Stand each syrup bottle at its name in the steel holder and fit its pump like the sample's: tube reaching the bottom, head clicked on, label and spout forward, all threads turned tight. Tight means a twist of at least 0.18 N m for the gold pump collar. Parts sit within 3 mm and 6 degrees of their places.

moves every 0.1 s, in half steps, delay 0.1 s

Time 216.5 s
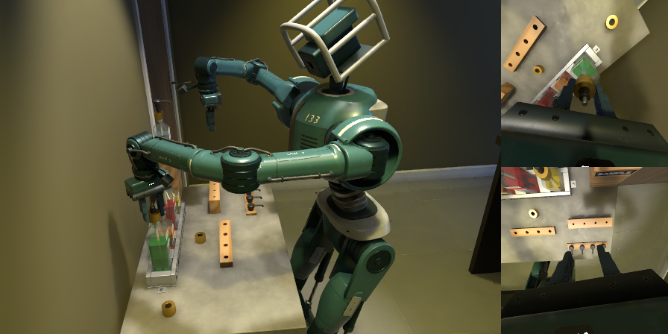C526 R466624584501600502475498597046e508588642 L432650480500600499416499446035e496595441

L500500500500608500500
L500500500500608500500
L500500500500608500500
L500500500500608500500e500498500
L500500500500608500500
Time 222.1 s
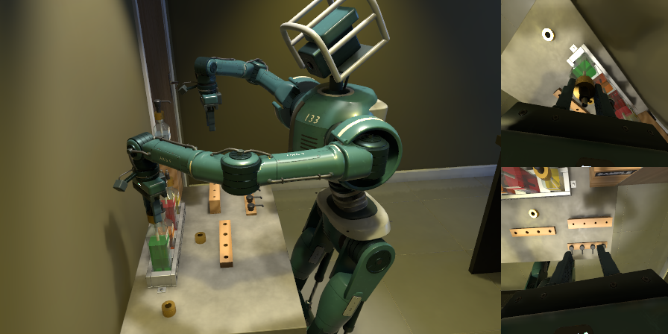C526 R466624584501600502475498597046e508588642 L432651480500600499436501577035e496596441

L500500500500546500500
L500500500500592500500
L500500500500606500500e498494502
L500500500500606500500
L500500500500608500500
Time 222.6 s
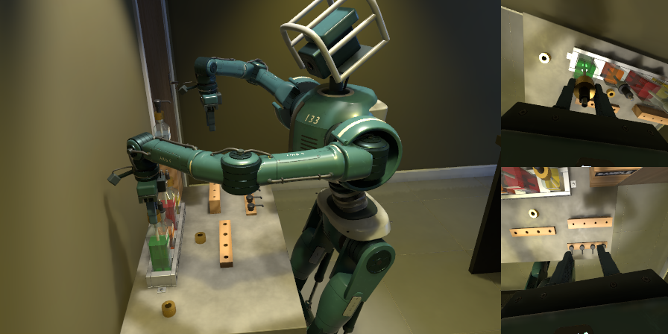C526 R466624584501600502475498597046e508588642 L432651480500600499495501600035e496596441

L500500500500608500500
L500500500500608500500e500500500
L500500500500608500500
L500500500500606500500
L500500500500606500500e498498502
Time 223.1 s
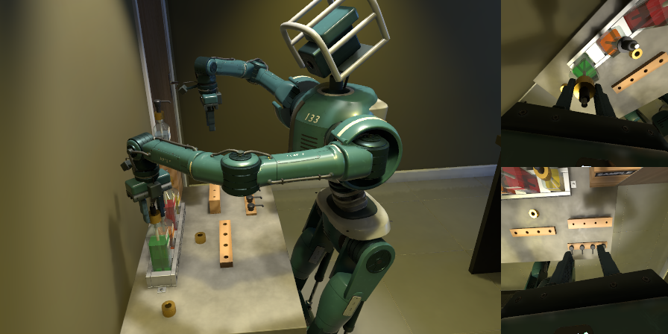C526 R466624584501600502475498597046e508588642 L432651480500600499588501548035e496597441

L500500500500608500500
L500500500500606500500
L500500500500594500500
L500500500500578500500e500498500
L500500500500562500500
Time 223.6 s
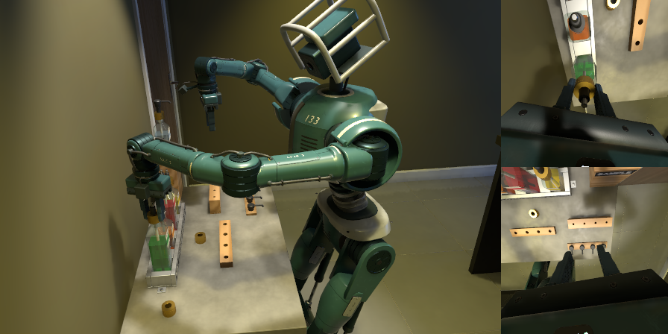C526 R466624584501600502475498597046e508588642 L432651480500600499594500465035e496597441

L500500500500548500500
L500500500500526500500
hold
L500500500500502500500
hold
L500500500500502500500
